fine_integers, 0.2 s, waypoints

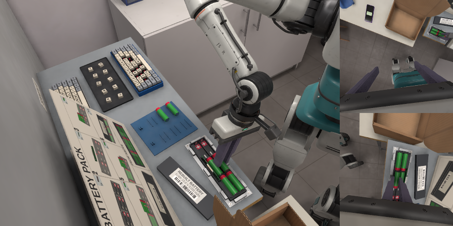R 389 -295 31, 22 -13 -97, 85 -47 26, 15. L 291 92 325, 0 0 -100, 0 -100 0, 128. Base. Camera 766 -168 719, -51 -39 -77, -52 85 -8
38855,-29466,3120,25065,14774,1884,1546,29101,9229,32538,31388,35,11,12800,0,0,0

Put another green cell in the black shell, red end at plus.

38855,-29471,2742,25066,14777,1914,1018,29096,9228,32539,31389,34,11,12800,-3,0,3
